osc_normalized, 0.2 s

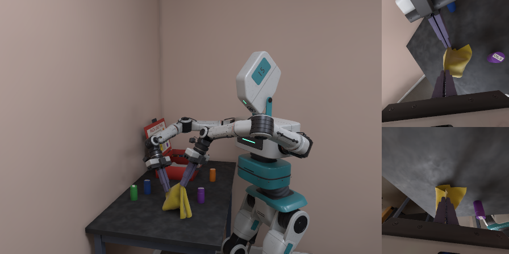R 551 -125 93, -11 53 -84, -95 -30 -7, 3. L 513 -16 160, 43 -11 -90, -88 -28 -39, 4. Base. Camera 1053 1092 669, -45 -87 -19, -89 46 0

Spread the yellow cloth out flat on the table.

[-0.042, 0.133, -0.069, -0.151, -0.053, -0.012, 0.91, -0.055, 0.177, -0.163, -0.029, 0.104, 0.001, 1.00, 0.000, 0.000, 0.000]
